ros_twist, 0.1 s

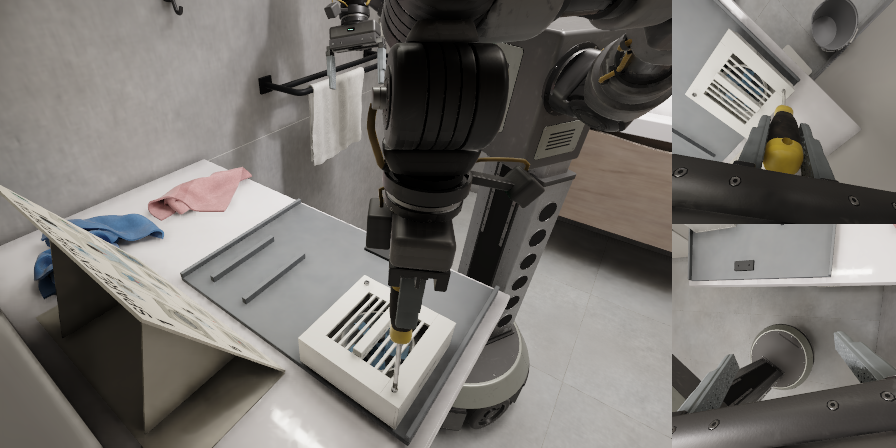R 354 -151 273, 14 41 -90, 71 -68 -20, 110. L 585 455 232, 0 0 -100, 52 85 0, 31. Base. Camera 758 675 527, -32 -74 -59, -92 39 0

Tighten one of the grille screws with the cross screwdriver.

right_twist: {linear: {x: 0.000, y: 0.000, z: 0.000}, angular: {x: 0.00, y: 0.00, z: 0.00}}
right_gripper: {position: 0.110}
left_twist: {linear: {x: -0.003, y: 0.012, z: 0.001}, angular: {x: 0.00, y: 0.01, z: 2.17}}
left_gripper: {position: 0.022}
cmd_vel: {linear: {x: 0.000, y: 0.000}, angular: {z: 0.00}}
